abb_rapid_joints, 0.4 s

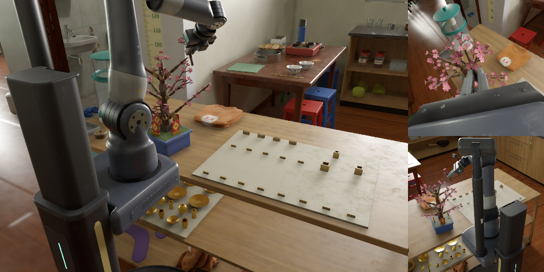R joints 16 10 96 54 70 84, 479 57 1196, 37 68 -63, 88 -47 1, 10. Torso joints 543. Base. Camera -544 -630 1449, 76 47 -44, 52 -86 -3
MoveAbsJ [15.8,10.4,96.3,53.8,69.9,83.7], vmax, fine, tool0;
g_MoveTo 10.3;
Set_torso [543.4];
Set_base [0.0,0.0,0.0];

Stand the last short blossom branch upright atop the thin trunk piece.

MoveAbsJ [13.3,8.3,104.4,70.5,83.2,68.1], vmax, fine, tool0;
g_MoveTo 0.0;
Set_base [0.1,0.1,0.0];
